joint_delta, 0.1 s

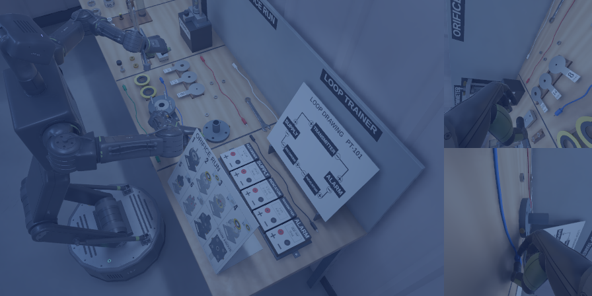R joints 75 9 -121 89 28 -99 79, 491 -130 2, 11 -73 -68, 99 9 6, 4, tips 16 32 107, 18 57 108, 7 45 63, -10 43 56, -22 42 50. L joints 73 52 -74 120 35 -103 47, 485 287 201, 1 52 -85, -100 1 -1, 17, tips 17 -25 107, 17 -69 108, 6 -44 75, -10 -40 66, -21 -39 60. Torso joints 457. Base. Camera 196 -965 1294, 25 51 -82, 90 -44 -1

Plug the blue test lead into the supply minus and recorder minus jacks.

R502502501504503499497496t503514491i503481489m500500500r500500500l500500500 Lt500500500i500500501m500500500r500500500l500500501 B500500500
